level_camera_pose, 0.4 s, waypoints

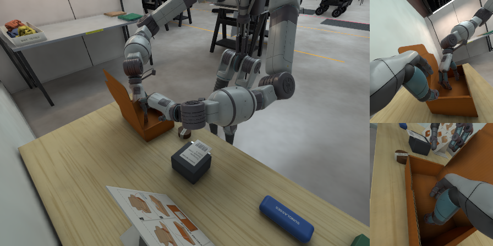R -228 620 758, 4 100 -1, 10 -1 -99, 62, tips 21 17 153, 30 99 155, 6 101 155. L -142 491 616, -40 81 43, 75 56 -36, 56, tips 22 -20 153, 30 -96 154, 6 -97 155. Base. Camera 643, -1 67 74, 100 2 0
R443655440504600499510499401062t500500500i500500500m500500500 L464623404460581543575556464056t500500500i500500500m500500500 B500500500

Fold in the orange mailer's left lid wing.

R443658440505600501510500401066t501500500m500506502 L479624398460581543575556464057m500498500
